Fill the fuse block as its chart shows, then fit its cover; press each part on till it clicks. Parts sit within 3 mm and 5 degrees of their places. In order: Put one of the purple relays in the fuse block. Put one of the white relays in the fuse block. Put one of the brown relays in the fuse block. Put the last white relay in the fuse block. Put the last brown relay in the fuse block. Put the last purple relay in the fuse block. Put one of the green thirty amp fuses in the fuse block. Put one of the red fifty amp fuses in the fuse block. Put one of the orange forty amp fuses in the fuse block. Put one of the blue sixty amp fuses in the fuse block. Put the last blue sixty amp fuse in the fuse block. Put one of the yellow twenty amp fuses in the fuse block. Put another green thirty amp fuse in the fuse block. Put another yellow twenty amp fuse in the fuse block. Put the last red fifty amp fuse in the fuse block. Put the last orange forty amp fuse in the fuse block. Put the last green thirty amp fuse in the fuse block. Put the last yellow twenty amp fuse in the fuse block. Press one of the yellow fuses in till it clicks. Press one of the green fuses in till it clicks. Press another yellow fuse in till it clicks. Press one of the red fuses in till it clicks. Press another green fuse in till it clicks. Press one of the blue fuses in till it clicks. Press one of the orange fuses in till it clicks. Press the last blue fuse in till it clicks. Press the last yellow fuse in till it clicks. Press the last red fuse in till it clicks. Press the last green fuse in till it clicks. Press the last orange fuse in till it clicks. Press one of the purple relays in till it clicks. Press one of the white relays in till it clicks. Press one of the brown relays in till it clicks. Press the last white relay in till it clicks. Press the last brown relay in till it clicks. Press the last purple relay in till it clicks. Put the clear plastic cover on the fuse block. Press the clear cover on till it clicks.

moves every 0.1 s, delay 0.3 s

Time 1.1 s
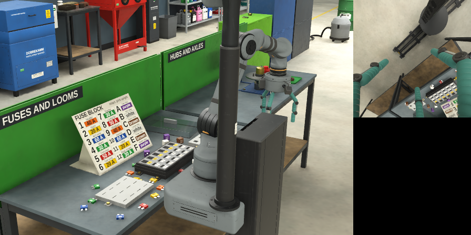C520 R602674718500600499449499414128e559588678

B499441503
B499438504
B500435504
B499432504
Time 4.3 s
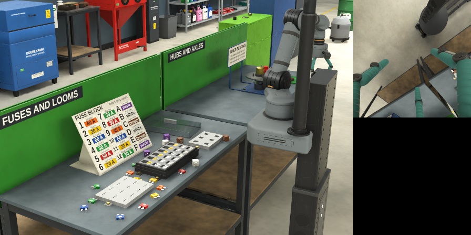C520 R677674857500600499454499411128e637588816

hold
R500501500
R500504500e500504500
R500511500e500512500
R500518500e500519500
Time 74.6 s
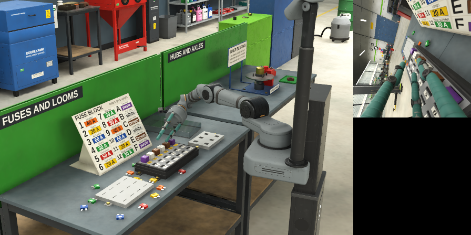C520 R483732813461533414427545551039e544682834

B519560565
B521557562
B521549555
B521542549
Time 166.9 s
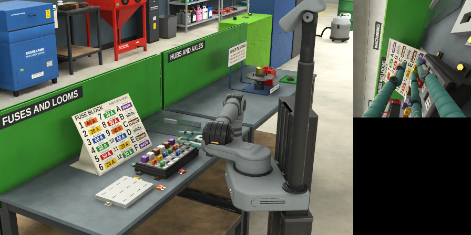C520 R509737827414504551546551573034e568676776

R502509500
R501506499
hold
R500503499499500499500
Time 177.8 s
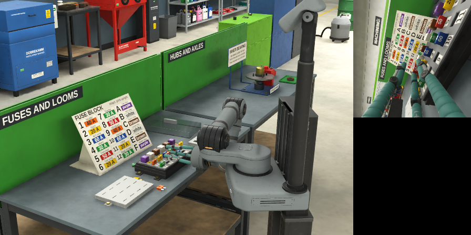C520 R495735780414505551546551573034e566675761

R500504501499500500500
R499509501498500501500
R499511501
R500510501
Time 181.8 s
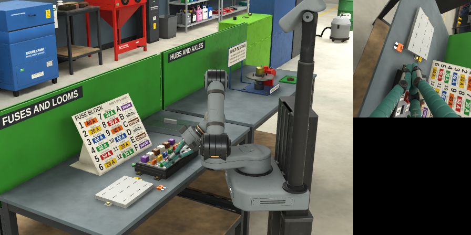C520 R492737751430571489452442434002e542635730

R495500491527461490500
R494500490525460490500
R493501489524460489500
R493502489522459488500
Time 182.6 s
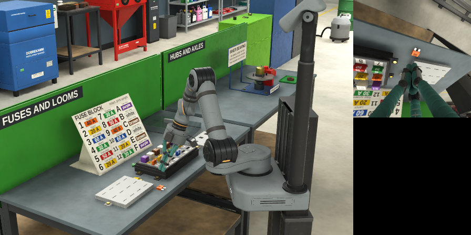C520 R488738742468594493556513418002e528628709

R493514488508460486500
R495518491504470489500
R497519495502481492500
R499512497501491496500
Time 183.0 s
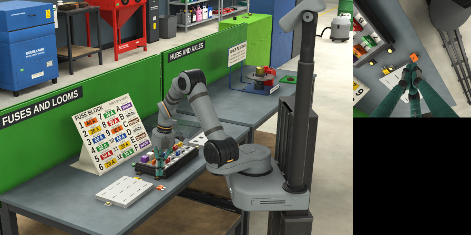C520 R484742737491600499595508471002e517628703

R500504499500497499500
hold
hold
R505506503500499501500
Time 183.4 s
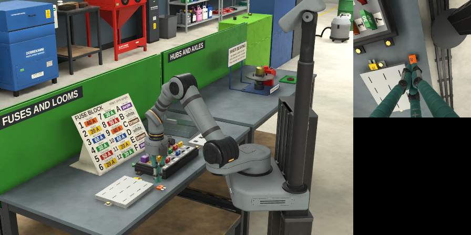C520 R483749735502600501600498497002e509633704

R509512505499498501500
R508516504
R505516503
R502512501
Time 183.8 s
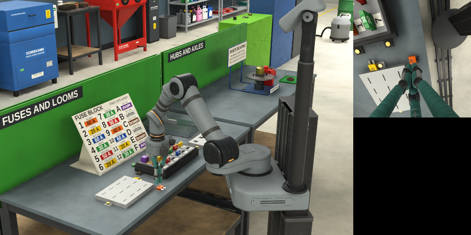C520 R484750736501600500600499498002e509633704

R500507501
R498504503
R497504507500499500500e499507503
R496504510
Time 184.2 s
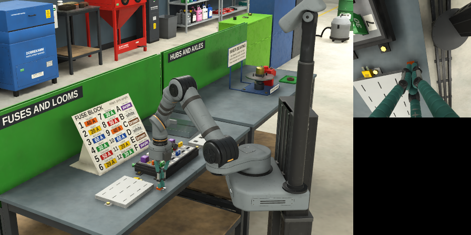C520 R486756737500600499600500498002e509636708

R497504509
R498500507
R498495504500498500539
R497488503500486500500
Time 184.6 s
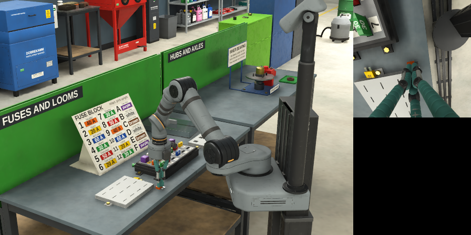C520 R485756739500600499600500499002e509638709

R497484504500474500500
R498488505500476500500
R497494504500483500500e497491506
R498498502500487499500e492487514
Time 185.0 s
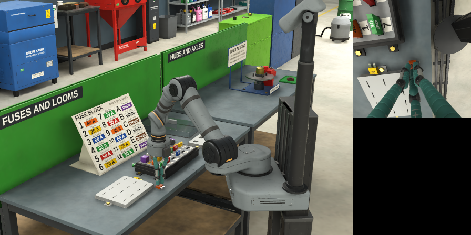C520 R484752741500600499599500513013e509636710

R499498502500488499500e492481521
R500498503500488500500e495483523
R501498503499490501500e500488519
R501498500499495501500
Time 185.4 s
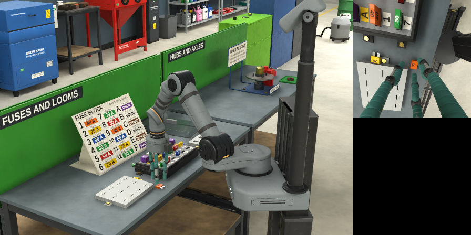C520 R483750742502600500592499539045e507632712

hold
hold
hold
R496505500500501499500
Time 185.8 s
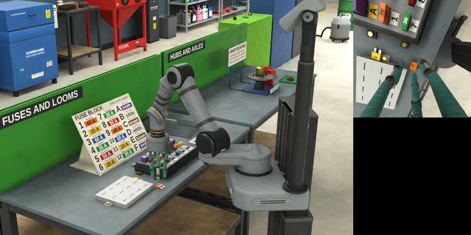C520 R484749743501600499587499549045e506627719

R493511498500502499500
R493515498
R495516499500501500500
R498513500
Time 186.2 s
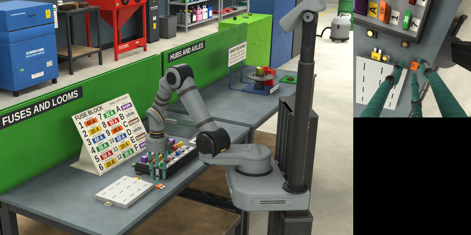C520 R483750743502600499588499548045e506627719

R499509500500500500460
R500505500500500500460
R500503500500500501460
R501502499500501500460
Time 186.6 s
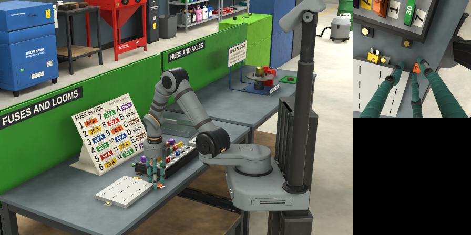C520 R481756743502600499588499547045e501632722

R502502499
hold
hold
hold
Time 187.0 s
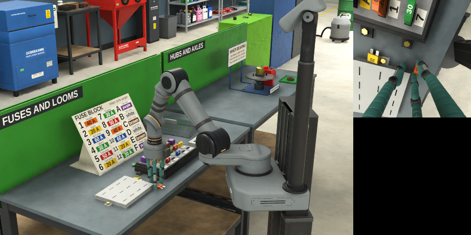C520 R481757743502600499588499547034e501632722

hold
R501488499500500500500
R502472500503501502500
R503457505511503510500
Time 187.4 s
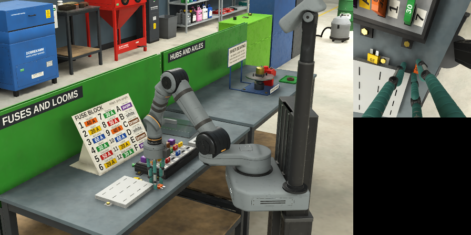C520 R481757743501600499588499547034e501632722

R506451510519505517500
R509456515522505519500
R510466520522504518500
R509476523519502515500e523495475
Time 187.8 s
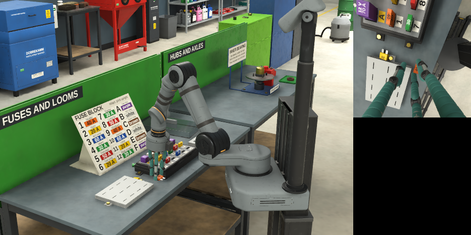C520 R481743744491599511590504544034e509624714

R508484521514500513500e515503486
R508490517511499511500e511507496
R508491518511499510500e510508503
R508492521511500511500e512510509
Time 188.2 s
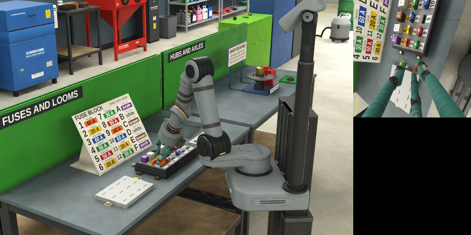C520 R485730752467586539589515543034e524615699

R511495527512498515500e518517525
R514496533515495520500e528531546
R517498538516493524500e540546562
R518501543515491528500
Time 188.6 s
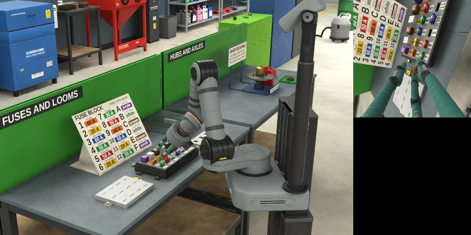C520 R488727760452571551585523547034e529618700

R518505544513490530500
R519509543511491530500e554584575
R518515536508493525500
R512522524505496515500
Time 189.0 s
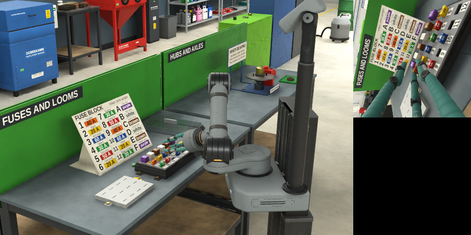C520 R494727777426537556567540563034e545637724

R505521511502498506500
R501511504
hold
R501500502500501499500
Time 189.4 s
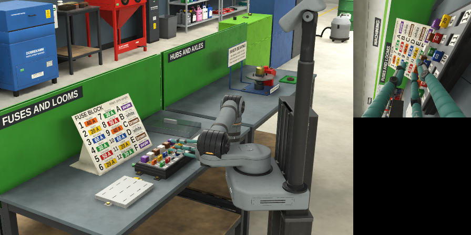C520 R500734790414506550546551573034e562668748

hold
R500500500
R500503500500500501500
R500509500500501502500
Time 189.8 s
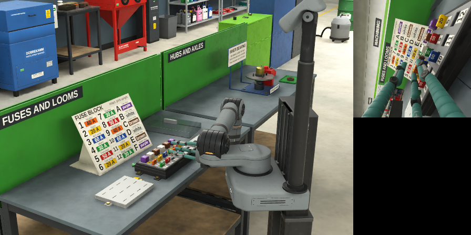C520 R501735790414506551546550573034e563672750

R500513501
R499512500
R500511500
R501511499
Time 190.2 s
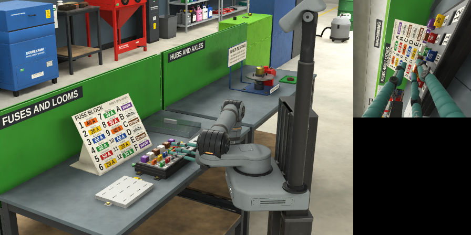C520 R501738790414505551546551572034e563674750

R501509499
R501506500
hold
hold
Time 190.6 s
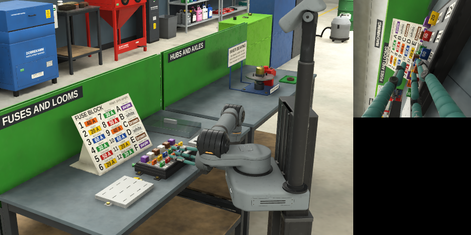C520 R500742790414504551546551573034e563680751

R501502500499500499510
R501502500499500499506
hold
hold
